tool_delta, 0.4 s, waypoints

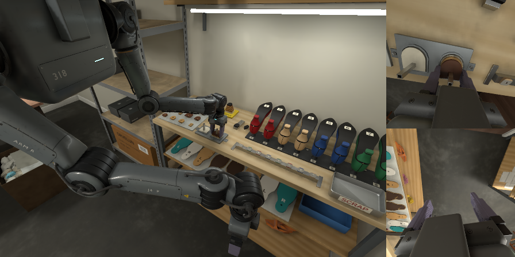R 110 583 262, 0 100 0, -36 0 -93, 94. L 114 656 854, 0 100 0, 80 0 -60, 49. Base. Camera 699, -2 59 81, 100 4 0

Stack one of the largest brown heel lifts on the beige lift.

R500500500 L500500501500500500511 B500500500
